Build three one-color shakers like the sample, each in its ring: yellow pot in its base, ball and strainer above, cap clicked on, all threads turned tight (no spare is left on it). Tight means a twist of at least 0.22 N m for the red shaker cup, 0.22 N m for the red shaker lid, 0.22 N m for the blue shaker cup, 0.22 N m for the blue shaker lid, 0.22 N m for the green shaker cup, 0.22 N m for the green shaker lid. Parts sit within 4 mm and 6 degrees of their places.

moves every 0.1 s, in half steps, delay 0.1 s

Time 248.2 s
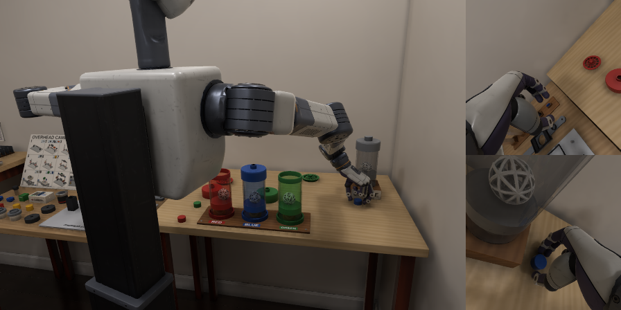C518 R613641530500600500588500452036t515521624i523571626m506571625r490540567l478539560e568553473 L421578576500600501452501412031t515476624i524430625m506430625r490460566l478461560e337532513

Rt500503500i500494500m500495500
Rt500504500i500494500m500495500
Ri500494500m501495500
Rt500499500i500499499m501495499
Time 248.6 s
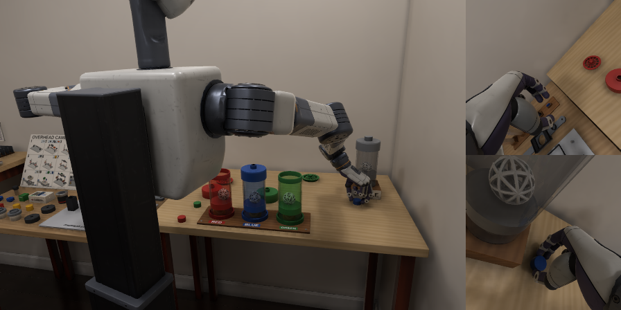C518 R613641530500600500588500452026t515524624i524564626m506565626r490540567l478539560e568553473 L421578576500600501452501412031t515476624i524430625m506430625r490460566l478461560e337532513

Rt500502500i500497499m500499499r500500499
Rt501515497i499492498m499495498r500500498l501501499
Rt503527492i498488496m499491496r500500497l501500497
Rt503525493i498488496r500500497l501500497
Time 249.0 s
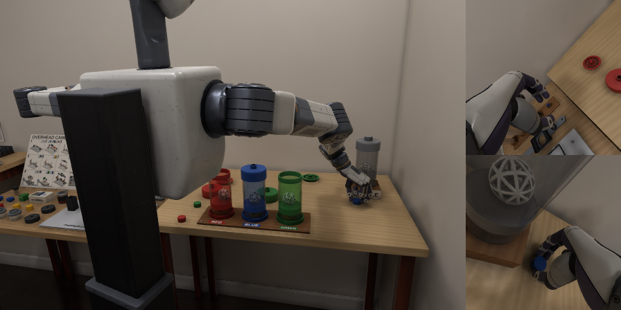C518 R613641530500600500588500452023t515525624i524563626m506563625r490540565l479539559e568553473 L421578576500600501452501412031t515476624i524430625m506430625r490460566l478461560e337532513

Rt503524493i498486496m500489496r500500497l501500497
R500494500r500500497l501500497
R500482500r500500497
R491460499500496500500r500500497l500500498e525456487
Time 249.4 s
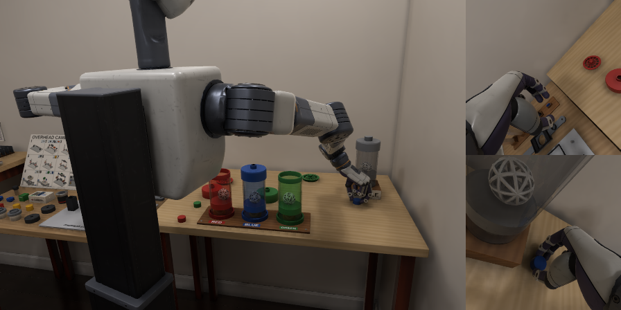C518 R613640530500600500588500452022t515526624i524562626m506563625r490540561l479539555e568553473 L421578576500600501452501412031t515476624i524430625m506430625r490460566l478461560e337532513

R477432496500488500500
R460410489500478500500r500501497l500501498
R442396487500470500500t503525492i497486495
R431394485498464501500t503528490i497484494m499488495e541406449 Le499500498
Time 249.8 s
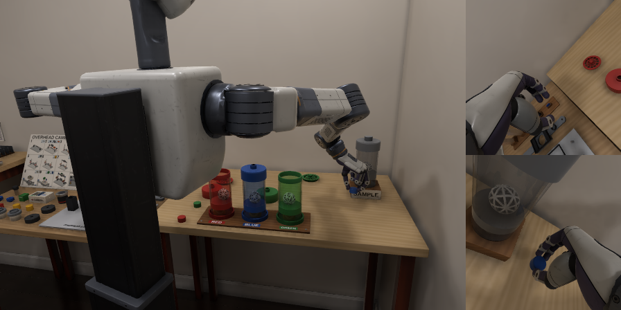C518 R608626529500600500592500461022t515526624i524562626m506562625r490540558l479540553e576540467 L421578576501600501452501412031t515476624i524430625m506430625r490460566l478461560e337532513

R424390485498462501500t504531489i497482493m499487494r499501499l500501499e530410453
R424392485498462501500t504532488m500486494e523418451
R424390485499462503500r500501499e518426451
R424396485499460503500i495482493r500501499l500501499e512434453
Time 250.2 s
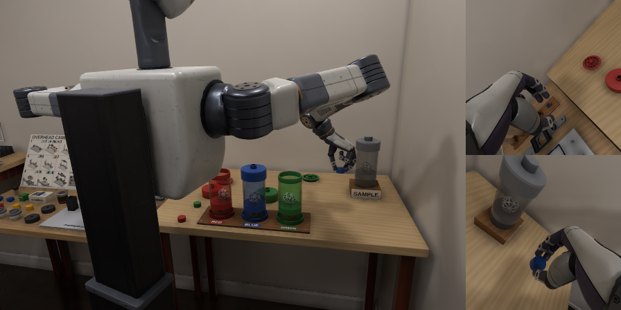C518 R593604526501600500599499487021t515526624i526562626m506562625r490541557l479541552e583522457 L421578576501600501452501412031t515476624i524430625m506430625r490460566l478461560e337532513

R422400484500456500500e508440457
R417420482498448501500e508452457
R406444481498438501500e508464459
R395470481498426501500e511480460
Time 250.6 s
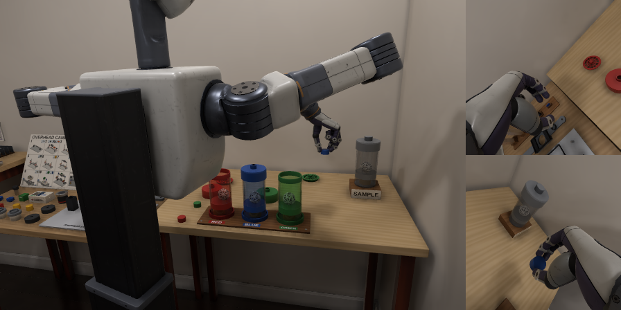C518 R577585523500600500598500520021t515526624i524562626m507562625r490542556l478542551e585510447 L421578576501600501452501412031t515476624i524430625m506430625r490460566l478461560e337532513

R390488479500418500500t504530489i497483493m499487494r500501499e508486465
R385498476501412502500t505532487i497482492m498486493e509494467
R385502476499410503500e509498471
R383502477499410503500e507500478
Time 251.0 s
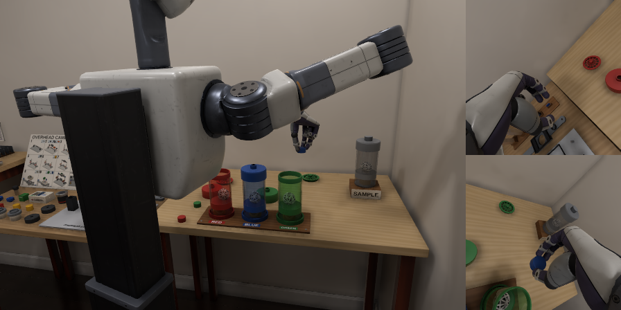C518 R554583518501600500571499570021t515526624i524563626m505562625r490543556l478542551e586507441 L421578576501600501452501412031t515476624i524430625m506430625r490460566l478461560e337532513

R385502478500412500500i497481493e506500487
R385502476500410500500e499498498
R385502478499410503500e498496505
R394506479499418503500e492498518
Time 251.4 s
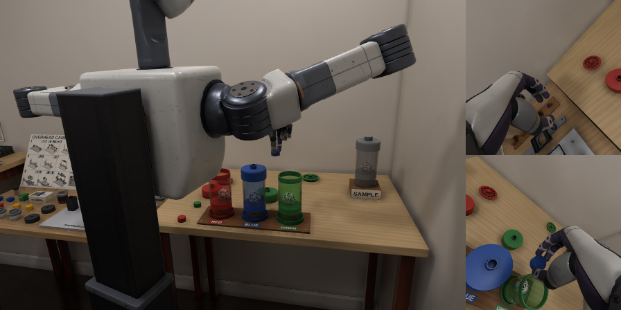C518 R531583514501600500516500599020t517527624i525563626m505562625r490543556l478542551e587506438 L421578576500600501452501412031t515476624i524430625m506430625r490460566l478461560e337532513

R411516484499432503500t502531488i495480492m501487494e493502526
R438524489501452502500e493508526
R468526495499474503500
R489520498
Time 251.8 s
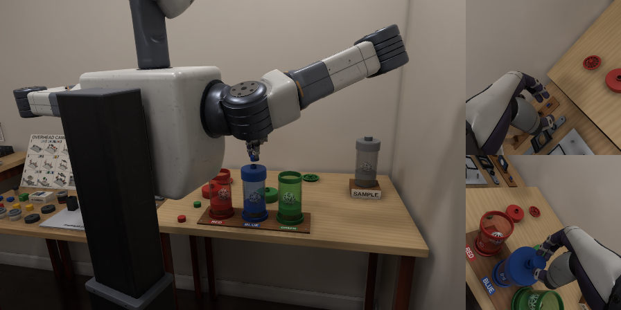C518 R515586510501600500474500597021t517527624i523563626m506562625r490543556l478542551e585506443 L421578576500600501452501412031t515476624i524430625m506430625r490460566l478461560e337532513

Rt501524492i498483494m500490496
Rt500522493i498484495m500491497
R501500502500500500500
hold
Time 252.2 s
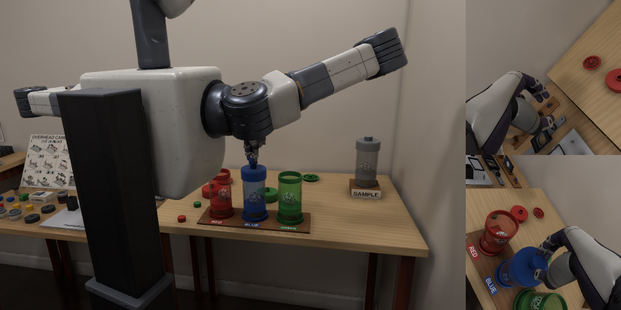C518 R514588510500600500472500596021t515526624i524563626m506562625r490543556l478542551e585508444 L421578576500600501452501412031t515476624i524430625m506430625r490460566l478461560e337532513

hold
R500504500
R500510500
R498518501
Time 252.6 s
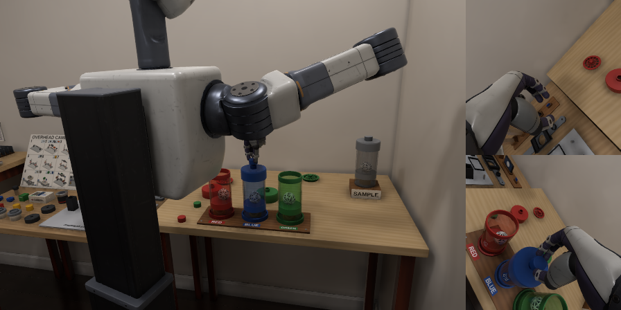C518 R514588510500600500472500596022t514526624i524562626m506562626r490543556l478542551e585508444 L421578576500600501452501412031t515476624i524430625m506430625r490460566l478461560e337532513

R498522501
R500520500t503525492m500490495
R502520499t504529490i497485494m500490496
Rt504527491
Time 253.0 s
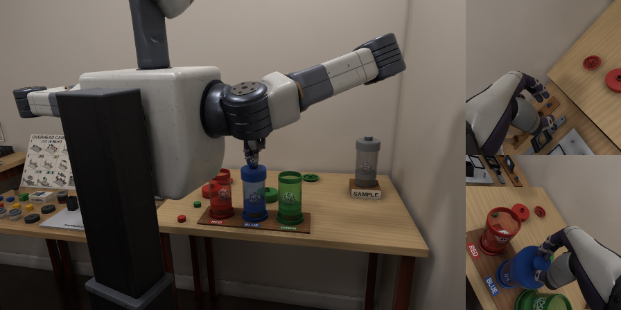C518 R514592510500600500472500596021t514525624i524562626m506562625r490543556l478542551e586511446 L421578576500600501452501412031t515476624i524430625m506430625r490460566l478461560e337532513

Rt504525492i498486495m500491496
Rt504528490i498484494m500489495
Rt504532489i497483494m500488495
Rt505533488i496482493m500487494
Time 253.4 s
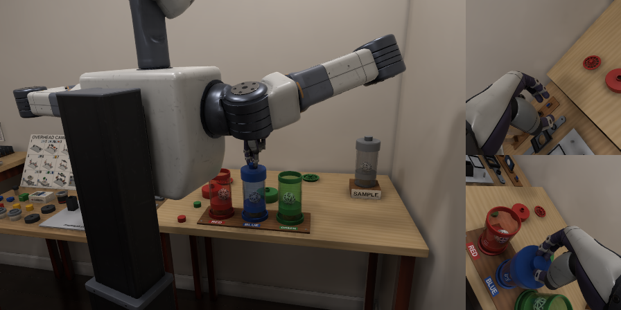C518 R514592510500600500472500596021t514526624i524562626m506562625r490543556l478542551e586511446 L421578576500600501452501412031t515476624i524430625m506430625r490460566l478461560e337532513

R500502500500500500500
R500506500
R499510498
R501516497
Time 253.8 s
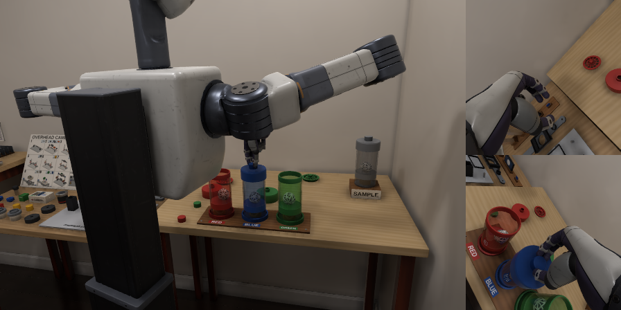C518 R514592511500600500472500596021t515526624i523562626m506562625r490543556l478542551e586512446 L421578576500600501452501412031t515476624i524430625m506430625r490460566l478461560e337532513

R501520497
R501526497
R501530497
R500534496
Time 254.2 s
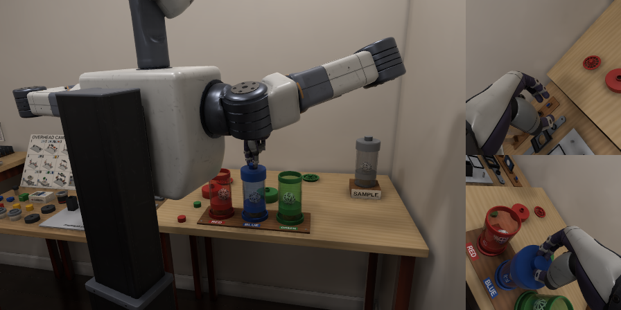C518 R514593511500600501472499596021t514525624i523562625m506561624r490543556l478542551e586513446 L421577576501600501452501412031t515476624i524430625m506430625r490460566l478461560e337532513

R501534497
R503532497
R503532497
hold
